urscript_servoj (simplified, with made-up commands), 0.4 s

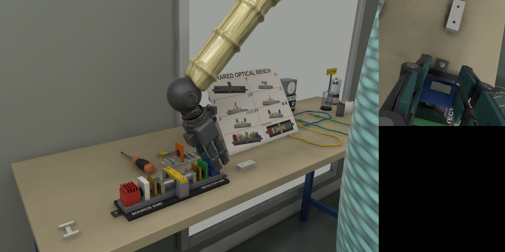R joints 117 12 37 109 99 67 168, 664 -119 67, 4 -47 -88, -100 -7 -1, 39. Torso joints 777. Camera 27 367 433, 80 -50 -32, -53 -85 0
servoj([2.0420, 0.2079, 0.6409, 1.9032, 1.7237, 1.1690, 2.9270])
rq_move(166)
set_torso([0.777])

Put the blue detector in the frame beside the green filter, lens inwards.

servoj([2.0400, 0.2070, 0.6398, 1.9045, 1.7214, 1.1667, 2.9304])
rq_move(137)
